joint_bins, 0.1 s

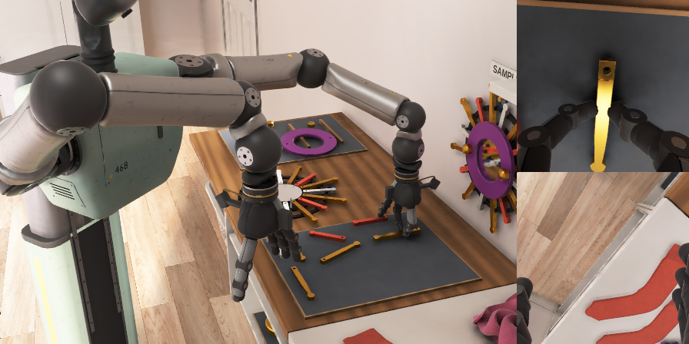R joints 126 20 -115 109 -68 28 87, 479 -74 269, 0 0 -100, 0 100 0, 126, tips 0 -75 145, 23 74 147, 0 74 147, -23 74 147. L joints 78 70 -95 76 -72 -1 -125, 486 557 28, 0 1 -100, 76 -65 0, 7, tips 0 13 144, 23 -93 137, 0 -11 146, -23 -91 138. Torso joints 704. Base. Camera 1048 -889 939, -52 74 -43, 83 56 -4

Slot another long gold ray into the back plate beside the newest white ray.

128 128 128 128 128 128 128 255 128 128 128 128 128 128 128 128 128 128 128 128 131 134 131 139 121 125 138 0 128 128 128 128 128 128 128 128 128 128 128 128 128 128 128 128
